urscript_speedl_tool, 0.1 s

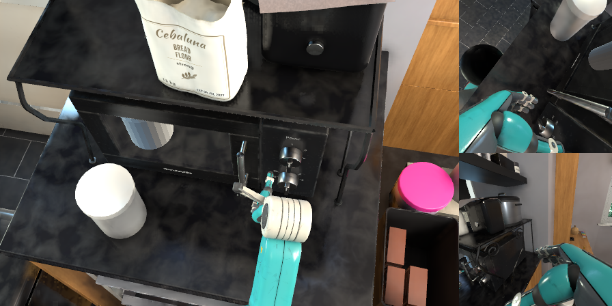R 420 498 228, -82 54 20, 19 -8 98, 63, tips 10 -8 81, 14 69 82, 3 70 83, -8 70 80, -19 69 68. L 16 738 339, 6 41 91, 33 -87 37, 55, tips 10 2 82, 14 -63 83, 3 -63 83, -8 -64 80, -19 -64 70. Camera 874, -5 87 49, 100 6 0

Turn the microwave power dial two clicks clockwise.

speedl(in_tool([0.000, 0.000, 0.000, 0.00, 0.00, 0.00]), a=5) # right
rq_move(0) # right
set_thumb([0.000, 0.000, 0.000]) # right
set_index([0.000, 0.000, 0.000]) # right
set_middle([0.000, 0.000, 0.000]) # right
set_ring([0.000, 0.000, 0.000]) # right
set_little([0.000, 0.000, 0.000]) # right
speedl(in_tool([-0.039, 0.023, 0.012, -0.33, -0.06, -0.58]), a=5) # left
rq_move(37) # left
set_thumb([0.000, 0.000, 0.000]) # left
set_index([0.000, 0.000, 0.000]) # left
set_middle([0.000, 0.000, 0.000]) # left
set_ring([0.000, 0.000, 0.000]) # left
set_little([0.000, 0.000, 0.000]) # left
